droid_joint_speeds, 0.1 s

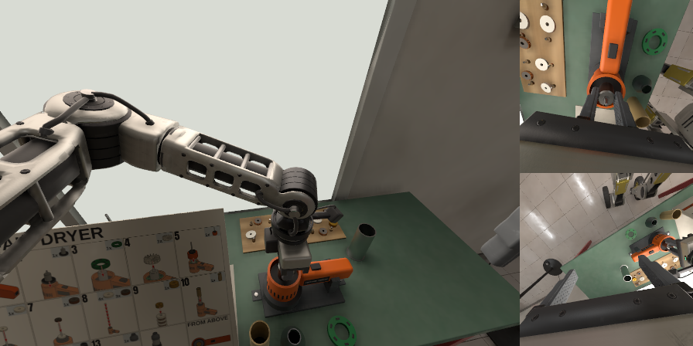R joints 131 71 -98 131 -59 104 -117, 280 -260 1171, 0 0 -100, 0 100 0, 110. L joints 93 13 -109 104 -91 72 15, 362 -2 937, 0 0 -100, -97 -24 0, 27. Torso joints 471. Base. Head 9 37. Camera 126 14 1358, 78 13 -61, 16 -99 0

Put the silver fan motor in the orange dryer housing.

[-0.01, 0.00, 0.00, -0.01, -0.01, 0.00, -0.01, 0.00, 0.00, 0.00, 0.00, -0.01, 0.00, 0.00, -0.01, 0.84, 0.000, 0.000, 0.000, 0.00, 0.00, 0.00]
